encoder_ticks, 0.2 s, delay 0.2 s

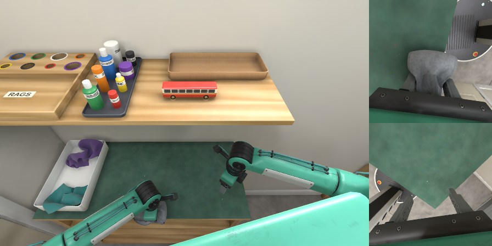R joints 16 53 -49 123 45 -88 19, 377 -267 988, 0 1 -100, 59 -81 -1, 80. L joints 23 22 -71 97 30 -85 -38, 375 52 853, -3 1 -100, -97 25 3, 48. Torso joints 901. Base. Camera 130 -20 1690, 64 -16 -75, -24 -97 0
2225,2654,1487,3448,2560,1051,2261,80,2312,2299,1240,3146,2391,1076,1617,48,901,0,0,2048

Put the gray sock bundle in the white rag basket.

2225,2654,1487,3447,2561,1051,2261,80,2313,2297,1240,3141,2395,1076,1614,43,901,0,0,2048
